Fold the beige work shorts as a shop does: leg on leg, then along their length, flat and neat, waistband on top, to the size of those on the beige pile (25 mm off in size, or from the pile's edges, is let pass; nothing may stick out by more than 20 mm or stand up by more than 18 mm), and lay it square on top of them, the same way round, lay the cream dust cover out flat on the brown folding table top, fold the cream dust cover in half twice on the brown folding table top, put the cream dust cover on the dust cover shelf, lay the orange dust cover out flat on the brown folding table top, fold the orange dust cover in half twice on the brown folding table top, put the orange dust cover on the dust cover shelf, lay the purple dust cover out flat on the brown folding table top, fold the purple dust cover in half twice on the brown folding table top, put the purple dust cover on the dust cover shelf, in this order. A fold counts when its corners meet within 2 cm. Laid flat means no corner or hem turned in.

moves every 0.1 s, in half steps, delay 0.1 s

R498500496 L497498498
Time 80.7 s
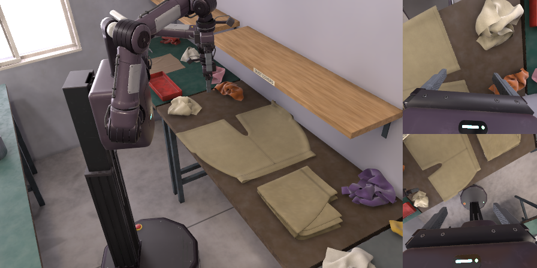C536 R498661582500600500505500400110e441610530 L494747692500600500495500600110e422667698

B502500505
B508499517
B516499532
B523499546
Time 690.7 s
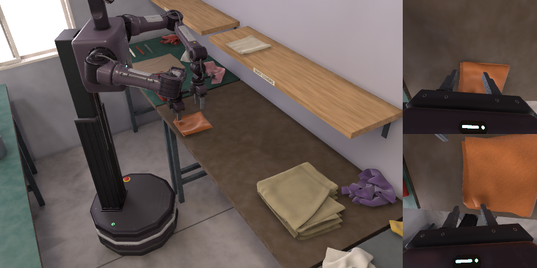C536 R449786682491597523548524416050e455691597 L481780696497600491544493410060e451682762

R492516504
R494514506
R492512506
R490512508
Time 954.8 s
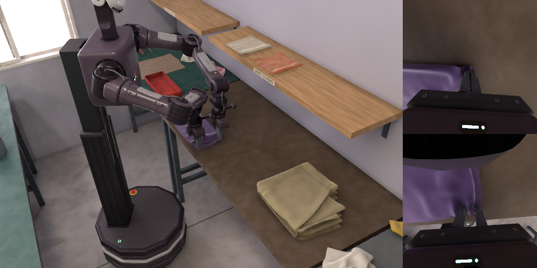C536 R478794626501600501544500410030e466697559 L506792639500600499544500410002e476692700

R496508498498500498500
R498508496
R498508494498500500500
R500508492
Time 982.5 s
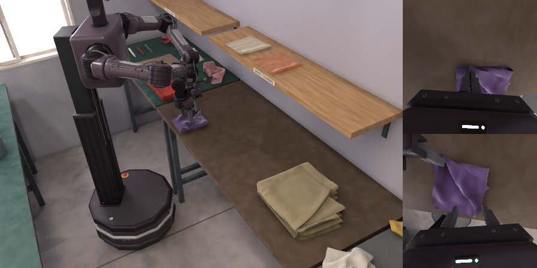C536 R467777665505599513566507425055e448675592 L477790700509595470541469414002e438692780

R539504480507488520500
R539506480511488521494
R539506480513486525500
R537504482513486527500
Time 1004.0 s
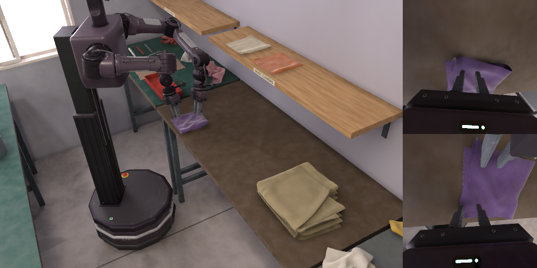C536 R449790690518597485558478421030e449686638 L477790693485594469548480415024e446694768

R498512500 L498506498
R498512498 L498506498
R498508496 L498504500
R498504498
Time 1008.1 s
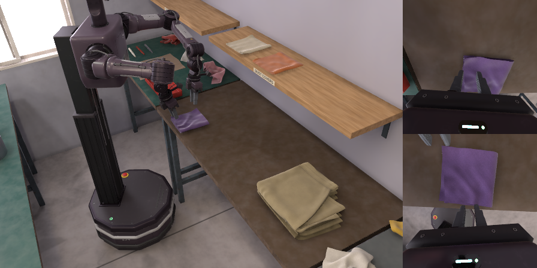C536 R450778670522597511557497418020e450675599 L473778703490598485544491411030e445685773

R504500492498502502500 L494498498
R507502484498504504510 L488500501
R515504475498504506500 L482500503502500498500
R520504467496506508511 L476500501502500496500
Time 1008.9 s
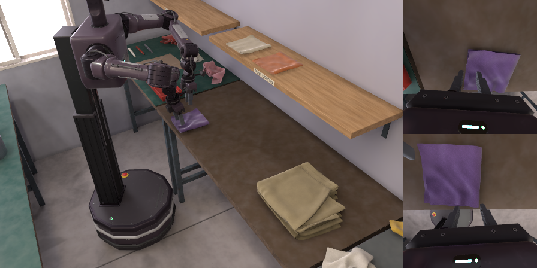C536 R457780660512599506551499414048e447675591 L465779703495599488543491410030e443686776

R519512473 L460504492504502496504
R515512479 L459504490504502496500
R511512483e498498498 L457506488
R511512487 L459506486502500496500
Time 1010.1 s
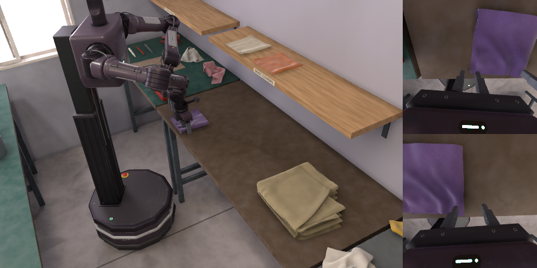C536 R464788653510599505550499414055e446677589 L443782696502600493540493409024e445691771

R498506500
R498510500 L498498500
R498512500
R500512498
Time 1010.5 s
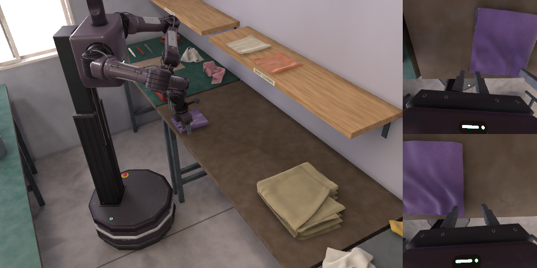C536 R464790653509599505550499413055e446678589 L443782696501600493540493409024e445691771

R500508498
R498506498
hold
R498506496
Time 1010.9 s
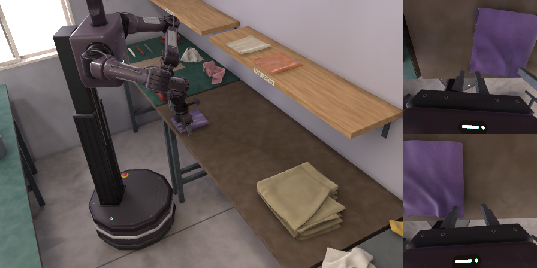C536 R464792653509599505550500413055e446679589 L443782696501600493540493409024e445691771

R498500496
R500498496
R500498496
R502498494
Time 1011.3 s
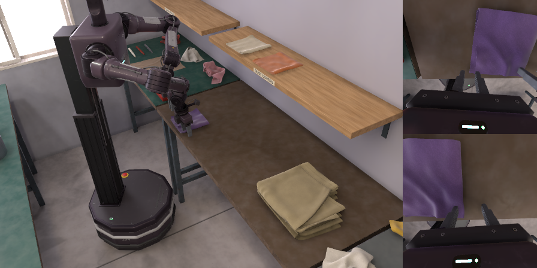C536 R464792652510599505550499414055e446680589 L443782696501600493540493409024e445691771

R502498492
R502498492
R502500492
R502500494
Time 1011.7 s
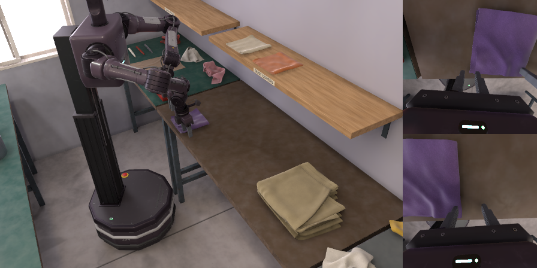C536 R465792650510599505550499414055e446679588 L443782696501600493540493409024e445691771

R502500494
R502500494
hold
R500498496
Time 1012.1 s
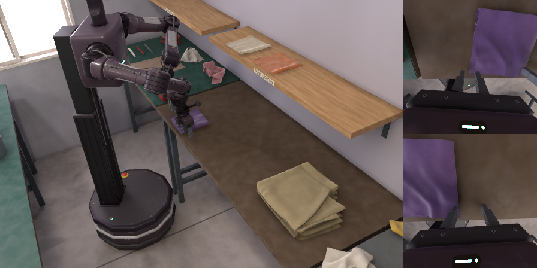C536 R466792649510599505550499414055e445679587 L443782696501600493540493409024e445691771

hold
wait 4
R498498502
L498500500
hold
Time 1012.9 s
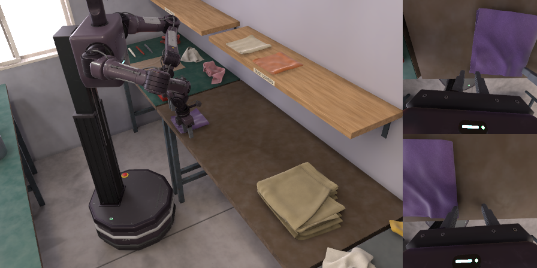C536 R466792649510599505550499414055e445679587 L443782696501600493540493409024e445691771

R498500500
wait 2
R498498500 L498498498500500498500
R498496500 L500500492498500498500
R498494500 L499502486496500498500
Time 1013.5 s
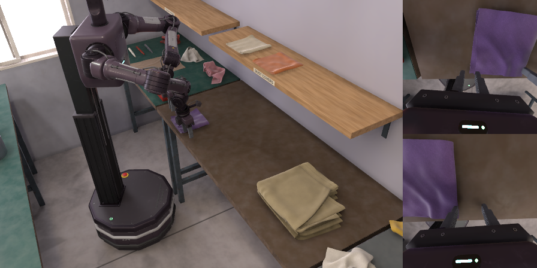C536 R466792649510599505550499414055e445679587 L444783695502600493540492409024e445692771

R498492500 L501504482494500496500
R498492500 L501506480492500496500
R498492500 L501506480492500496500
R496492502 L503508480494500496500
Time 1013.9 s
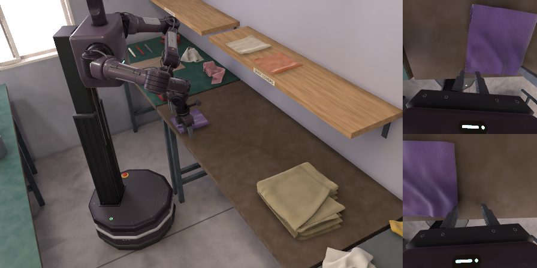C536 R466790649510599505550499414055e445678587 L444784691504599488540487409024e444693771

R496494502 L503510480494500496500
R496496504 L503512484
R494496508 L503514488
R493498512 L503514490
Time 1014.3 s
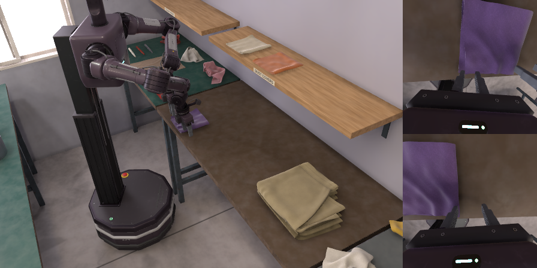C536 R465789650510599505550499413055e445678587 L445786687506599484540483410024e445696769

R489500517e509498518 L500512492
R491500515e507498516 L500508496e506502496
R495498510 L500504498e504498500
R496500506 L500502498e502498500
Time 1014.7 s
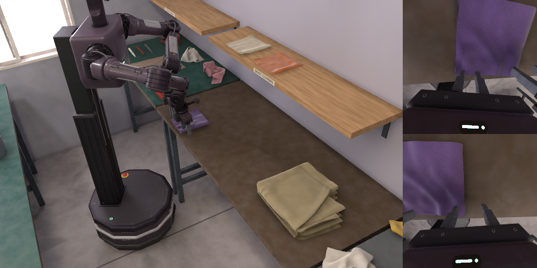C536 R464790653510599505550499414055e447678589 L446789686506599484540483410024e445697767

R496504500 L498504498
R498506498 L498506500
R498508498 L498508498
R498510500 L500510498
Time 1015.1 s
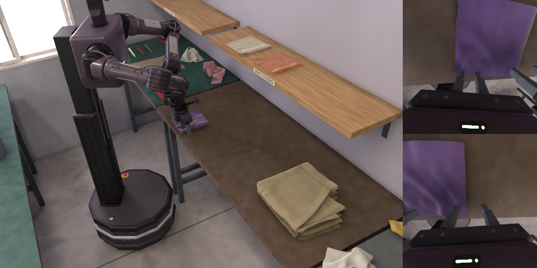C536 R464791654510599505550499414055e447679590 L446790686506599484540483410024e446697767

R498510500 L498512500
R498508498 L498510500
R498504498
R498502500 L498502500
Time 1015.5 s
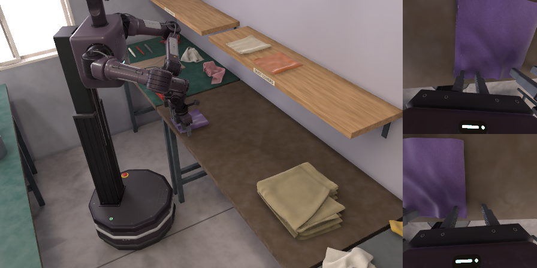C536 R464793654509599505550499414055e447680591 L446793686506599484540483410024e445698767

R498500500
L498500498
R500498498
R500498496 L500500498
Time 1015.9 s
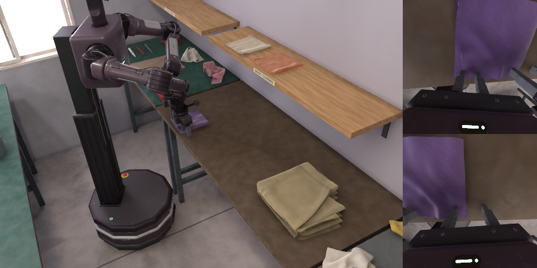C536 R464793654510599505550499414055e447680591 L446793686506599484540483410024e445698766

R502498494 L500500496
R502498494 L502500494
R502498494 L502500494
R502500494
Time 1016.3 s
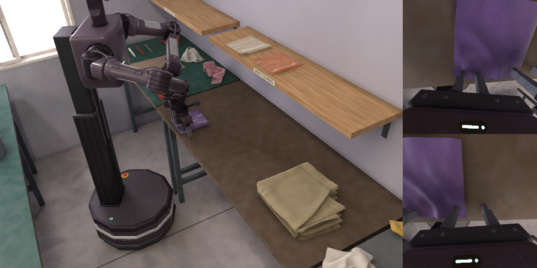C536 R464793653510599505550499414055e446680590 L446793685506599484540483410024e446698766

R502500494 L500500496
R500500494 L500500496
R502498494 L502500496
R502498494 L502500494
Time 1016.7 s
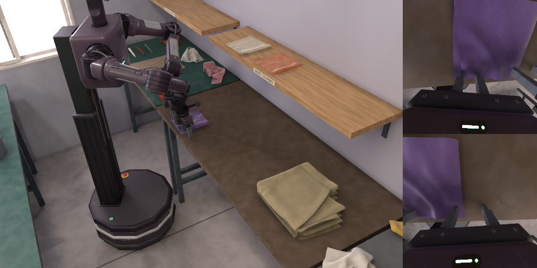C536 R465793651510599505550499414055e446680589 L447793684506599484540483410024e446699765

R502498494
L500500496
R500498496
hold
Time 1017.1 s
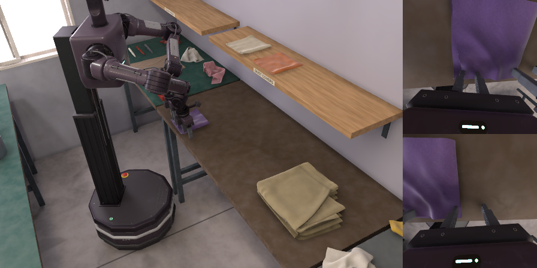C536 R465793650510599505550499414055e446680588 L447793683506599485540483410024e446699764

L498500498
hold
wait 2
R498494500
R498488500
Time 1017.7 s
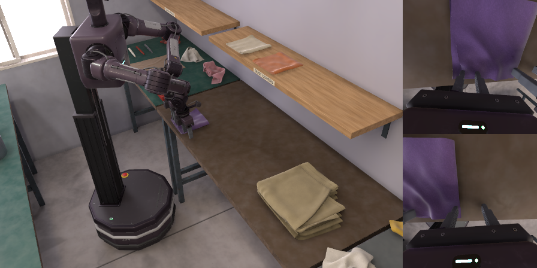C536 R466793650510599505550499414055e446680588 L447793683506599484540483410024e446699764

R498480500
R498476498 L498498500
R500474496 L498494500
R498474494e500478494 L500490498498500500506
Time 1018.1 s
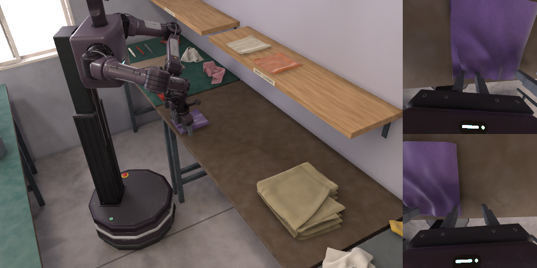C536 R466789650510599505550499414055e445677586 L447793683506599484540483410024e446699764

R496474494e498480496 L500486498
R496474494 L498484500
R492474494500500498500 L498488500
R490476497502498496495 L496492500502500500506
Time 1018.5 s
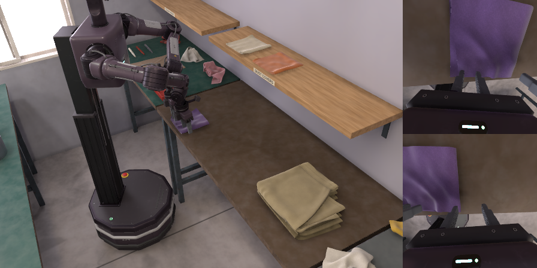C536 R465783648510599505550499413055e444673584 L447790683506598484540483410030e446697765

R486478499504496492500 L496492502504500500500
R482482499505496488500 L496494502506500502500
R478482501507496486506 L496494504506500504500
R476484501507494484500 L496496506506500504500
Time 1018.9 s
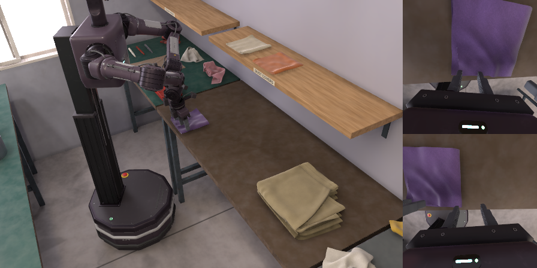C536 R463779648516598508552498415050e442671580 L447789683505599486540485410036e447697763

R476488503507494484500 L496498506506500502500
R476490503507494484500 L496498504506500502500
R482492501503494488500 L496498504506500502500
R488496501502496492500
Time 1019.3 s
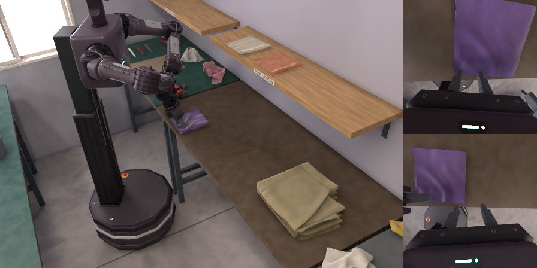C536 R457776648528595514556496417050e437672573 L446788685503600491540491409036e449696760

R494498502
hold
hold
L496500504502500502500
